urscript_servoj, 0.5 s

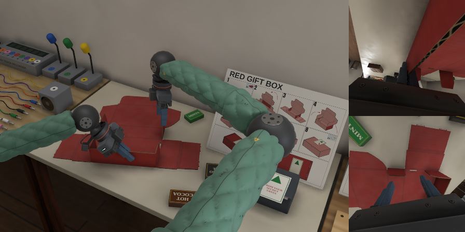R joints 92 34 -95 77 -82 89 -65, 915 -187 108, -11 4 -99, -94 -32 9, 68. L joints 63 29 -69 102 83 -64 153, 761 -100 47, 3 -64 -77, 100 0 4, 3. Torso joints 591. Base. Camera -173 -366 948, 79 10 -60, 12 -99 -1
servoj([1.6091, 0.5863, -1.6639, 1.3525, -1.4276, 1.5567, -1.1386]) # right
rq_move(97) # right
servoj([1.0984, 0.4986, -1.1979, 1.7715, 1.4408, -1.1150, 2.6712]) # left
rq_move(249) # left
set_torso([0.591])
set_base([0.000, 0.000, 0.0000])

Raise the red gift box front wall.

servoj([1.5690, 0.5462, -1.7021, 1.2871, -1.5082, 1.4788, -0.8335]) # right
rq_move(79) # right
servoj([1.1053, 0.5017, -1.2111, 1.7702, 1.4491, -1.1040, 2.6727]) # left
rq_move(254) # left
set_torso([0.592])
set_base([0.000, 0.000, 0.0002])
